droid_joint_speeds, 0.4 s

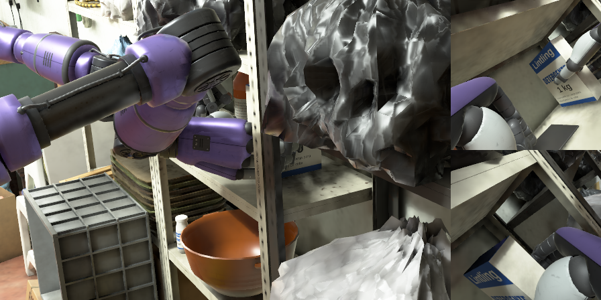R joints 110 4 -121 107 -146 112 33, 852 -49 115, 96 20 -18, 20 -98 0, 56, tips 25 42 217, 36 124 219, 6 123 219, -22 121 213, -48 121 191. L joints 104 60 -107 121 15 -26 81, 815 197 70, 50 -34 -80, -66 45 -60, 0, tips 37 -77 141, 30 -82 218, 10 -76 130, -18 -70 116, -39 -68 104. Torso joints 447. Camera 57 -1507 614, 39 87 -31, 90 -43 -7

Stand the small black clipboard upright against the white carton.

[-0.02, 0.01, -0.02, 0.03, -0.02, 0.02, 0.04, 0.76, 0.000, 0.000, 0.000, 0.000, 0.000, 0.000, 0.000, 0.000, 0.000, 0.000, 0.000, 0.000, 0.000, 0.000, 0.000, -0.03, -0.06, 0.02, -0.13, 0.01, 0.07, -0.02, 1.00, 0.000, 0.000, 0.000, 0.000, 0.000, 0.000, 0.000, 0.000, 0.000, 0.000, 0.000, 0.000, 0.000, 0.000, 0.000, -0.001]
